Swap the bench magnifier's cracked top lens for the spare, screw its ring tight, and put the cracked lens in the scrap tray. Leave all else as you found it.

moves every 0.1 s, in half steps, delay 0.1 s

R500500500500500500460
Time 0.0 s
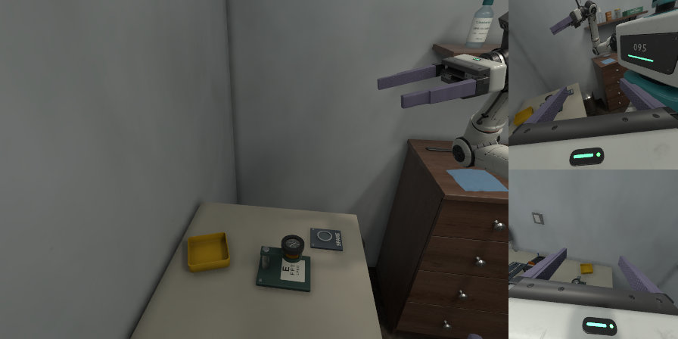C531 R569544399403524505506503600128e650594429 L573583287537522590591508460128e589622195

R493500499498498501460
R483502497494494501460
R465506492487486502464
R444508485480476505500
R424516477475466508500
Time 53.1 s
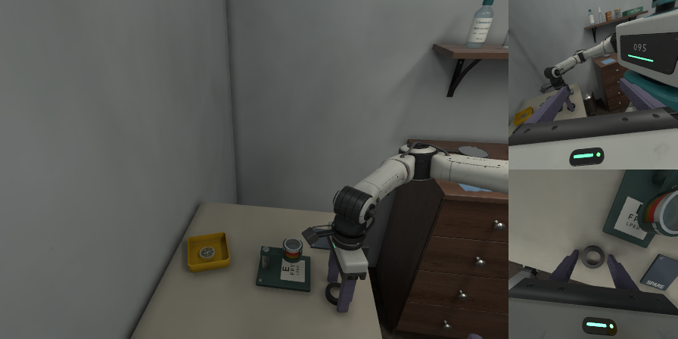C531 R548656364501600500496500600061e604594414 L573583287537522590591508460128e589622195

R500498500500500500460
R500500500500500500490
R500500500500500500490
R500500500500500500490
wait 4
R500490500
R500478500501496502500
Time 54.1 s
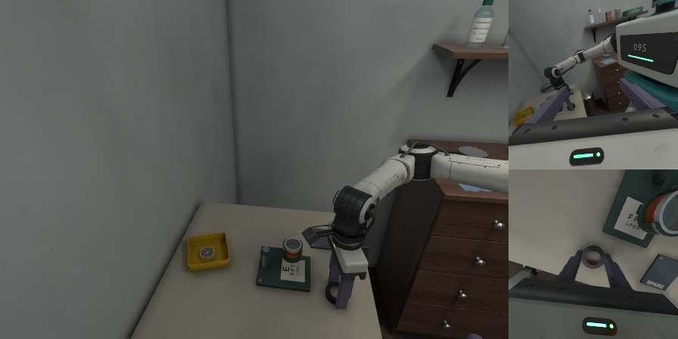C531 R548656364501600500496500600055e604594414 L573583287537522590591508460128e589622195

R501456502502488504500
R498436505502482504500
R492416511502474504500
R483406520504468503500
R464410531503466501500
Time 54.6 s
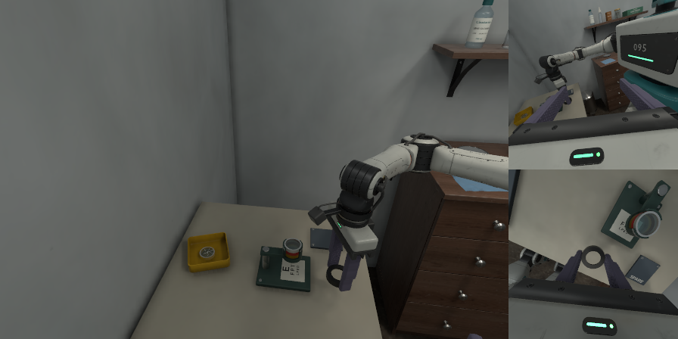C531 R546637367496600502476497597055e603586415 L573583287537522590591508460128e589622195

R447424537502466499500e480446490
R431448545502468499500e473452482
R420470550500470500500
R426498545499474498500
R440516536499480498500
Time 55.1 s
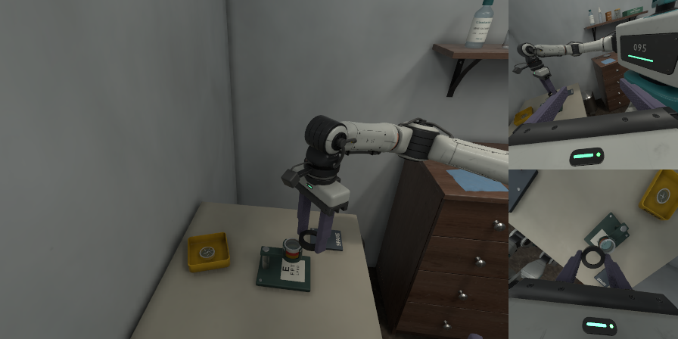C531 R528625378499600500449499586055e595577409 L573583287537522590591508460128e589622195

R460520524501486497500
R479516512500492500500
R493512504500496500500
hold
R500502500
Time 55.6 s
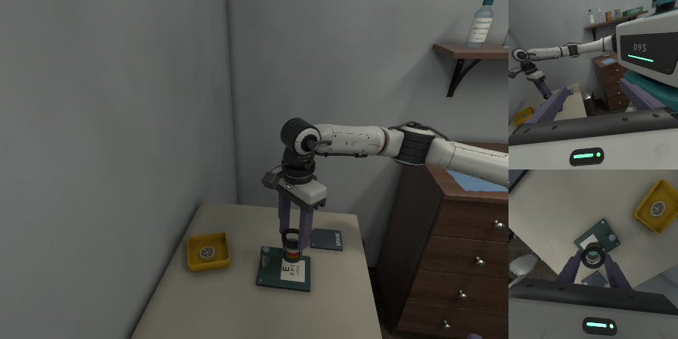C531 R522628382500600500443500582055e592578406 L573583287537522590591508460128e589622195

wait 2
R500506500499500498500
R498512501500500496500
R498512501499500494500
R500510500499500494500
R500508500
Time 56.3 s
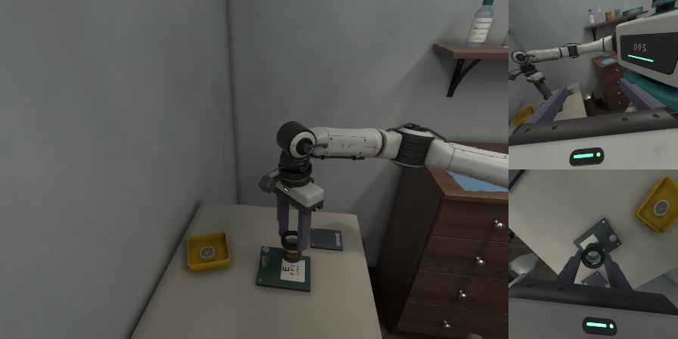C531 R522630382504600499443503582055e590578404 L573583287537522590591508460128e589622195

R500506500
R500504500
R500504500
R502502499
R504502498
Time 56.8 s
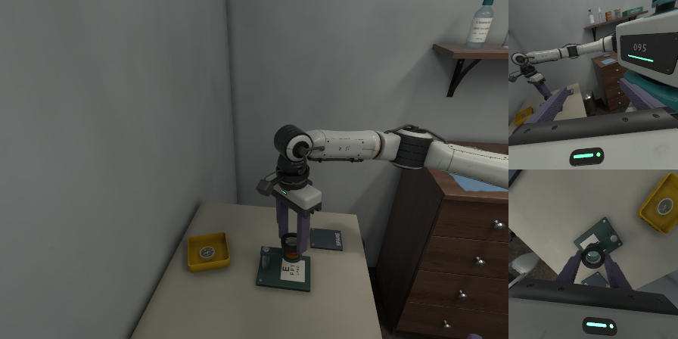C531 R522631382504600499443503582055e590579404 L573583287537522590591508460128e589622195

R505502497
hold
R504502500501500502500
R504502500500500504500
R503504501500500504500
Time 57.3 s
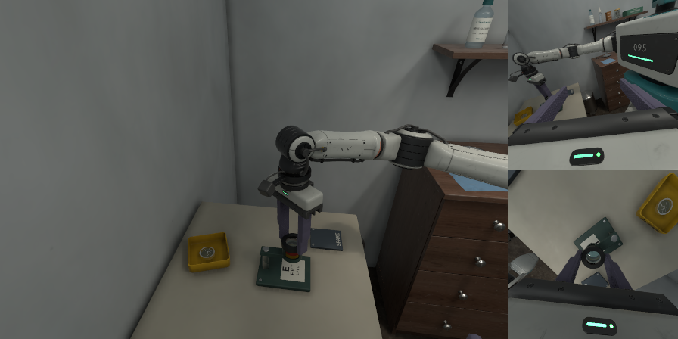C531 R522632382502600500443501582055e591579405 L573583287537522590591508460128e589622195

R503504501499500503500
hold
hold
R500504500502516499500
R500504500502536499500
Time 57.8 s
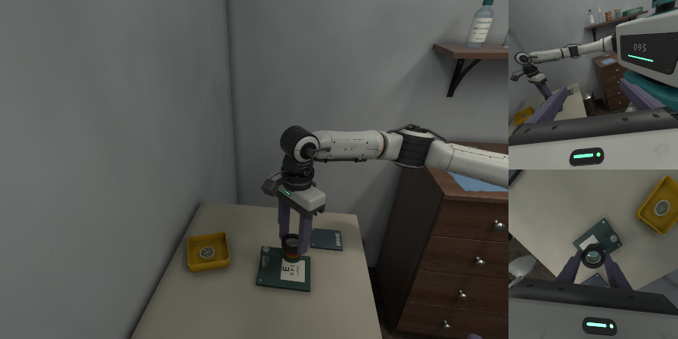C531 R522632382500600499444501583055e592579406 L573583287537522590591508460128e589622195

R500504500501566502500
R500504500503592501500
R500504500502604499500
R500504500502608499500
R500504500502608499500
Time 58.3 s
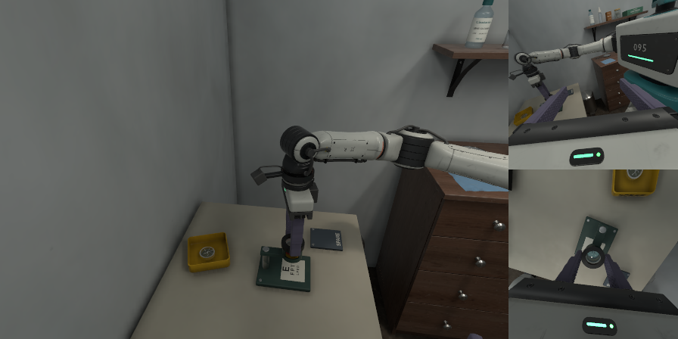C531 R522632382500600500505500600055e592580406 L573583287537522590591508460128e589622195

R500504500502606499500
R500504500502606499500
R500504500502608499500
R500504500501608497500
R500504500501608497500
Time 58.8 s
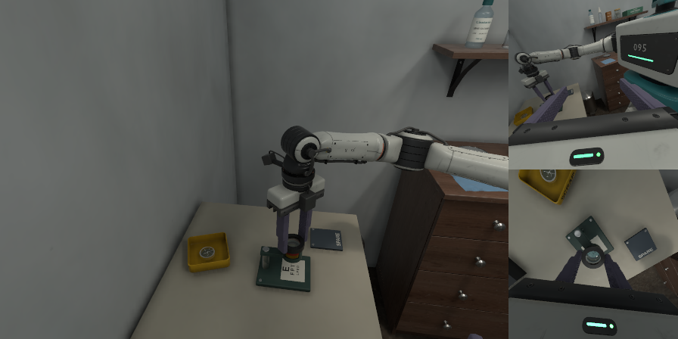C531 R522632382499600500592501540055e592582406 L573583287537522590591508460128e589622195

R500504500501608497500
R500504500499606498500
R500504500499606498500
R499504498499604498500
R499504498499582498500
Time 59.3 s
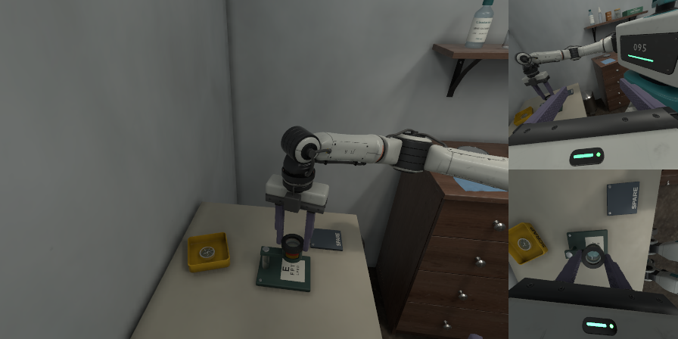C531 R522632382499600500583501445055e592583405 L573583287537522590591508460128e589622195

R499504498499556498500
R499504498499530498500
hold
hold
R500502500499498498513
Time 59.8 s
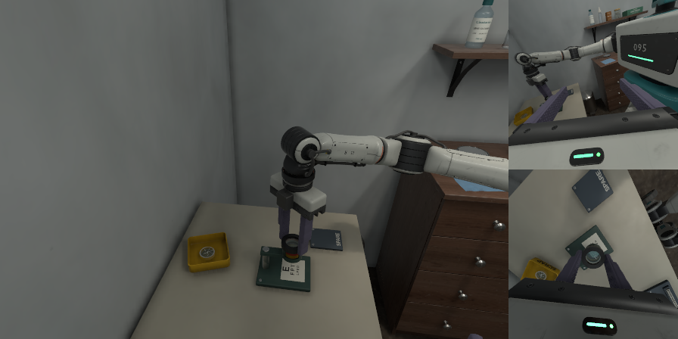C531 R522632382500600501559501419055e591583405 L573583287537522590591508460128e589622195

R500502500499490498500
R499502498499476498500
R499502498499458498500
R500500500499430498500
R500498500500406500500
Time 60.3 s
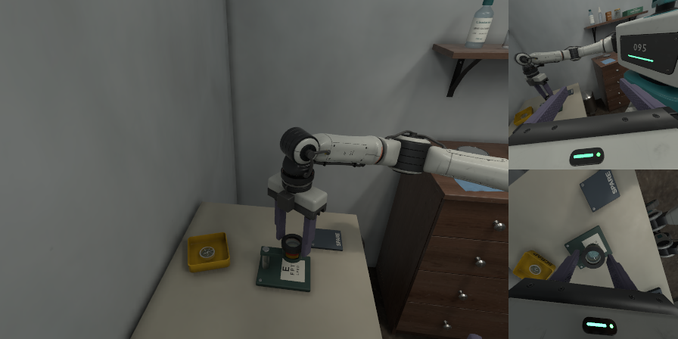C531 R522632382500600500573500431068e591583405 L573583287537522590591508460128e589622195

R500498500498394501500
R500500500500392500500
R500500500500392500500
R500500500500392500500
R500500500500394500500
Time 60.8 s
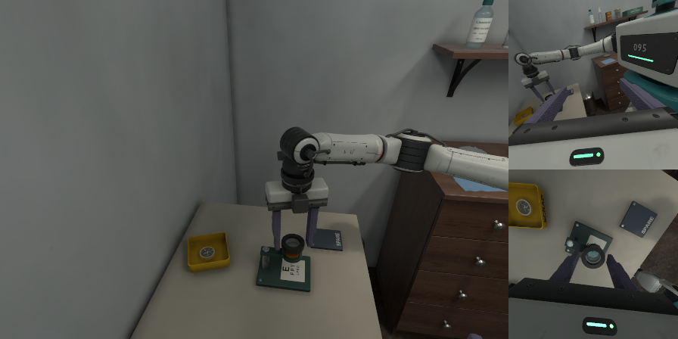C531 R522632382500600500598500521068e591582405 L573583287537522590591508460128e589622195

R500500500500394500500
R500500500500392500500
R500500500500392500500
R500500500500394500500
R500500500500394500500
